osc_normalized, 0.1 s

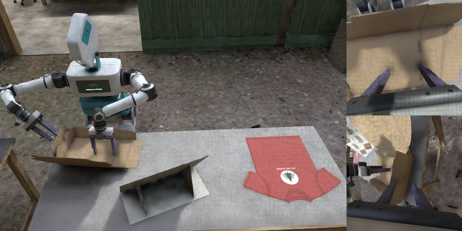R 445 -201 910, 15 65 -75, -1 -76 -66, 56. L 496 85 817, 18 -2 -98, 11 99 0, 100. Base. Camera 1574 483 2045, -75 1 -66, 3 100 -2

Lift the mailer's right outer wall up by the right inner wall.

[-0.005, -0.032, -0.010, 0.014, 0.000, -0.001, 0.13, 0.000, 0.000, 0.000, 0.000, 0.000, 0.000, -0.56, 0.000, 0.000, 0.000]
